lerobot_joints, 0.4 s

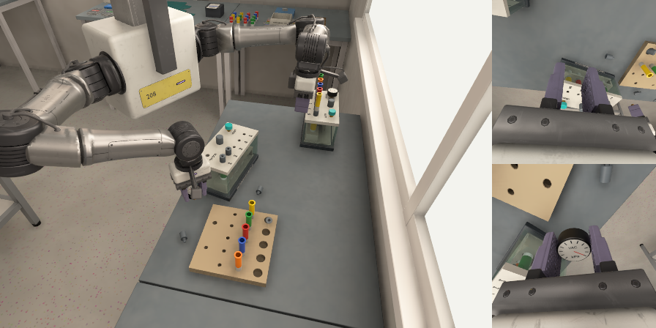R joints 107 46 -115 121 -86 73 -88, 441 -194 124, 1 0 -100, -34 -94 0, 39. L joints 96 41 -81 103 98 -102 -88, 513 188 256, -1 0 -100, 48 -88 0, 26. Torso joints 321. Base. Camera 928 -518 739, -50 55 -67, 74 68 1
{"right_j1.pos": 107.1, "right_j2.pos": 45.6, "right_j3.pos": -115.0, "right_j4.pos": 120.9, "right_j5.pos": -86.5, "right_j6.pos": 73.2, "right_j7.pos": -88.0, "right_grip.pos": 42, "left_j1.pos": 96.4, "left_j2.pos": 41.0, "left_j3.pos": -81.0, "left_j4.pos": 102.6, "left_j5.pos": 98.1, "left_j6.pos": -101.6, "left_j7.pos": -88.4, "left_grip.pos": 27, "t1.pos": 321.3, "forward.pos": 0.0, "left.pos": 0.0, "turn_left.pos": 0.0}

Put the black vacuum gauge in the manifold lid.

{"right_j1.pos": 108.8, "right_j2.pos": 38.8, "right_j3.pos": -111.0, "right_j4.pos": 126.5, "right_j5.pos": -83.6, "right_j6.pos": 74.2, "right_j7.pos": -105.5, "right_grip.pos": 38, "left_j1.pos": 96.6, "left_j2.pos": 41.8, "left_j3.pos": -80.8, "left_j4.pos": 101.0, "left_j5.pos": 97.7, "left_j6.pos": -102.4, "left_j7.pos": -90.8, "left_grip.pos": 27, "t1.pos": 320.8, "forward.pos": 0.1, "left.pos": 0.0, "turn_left.pos": 0.0}
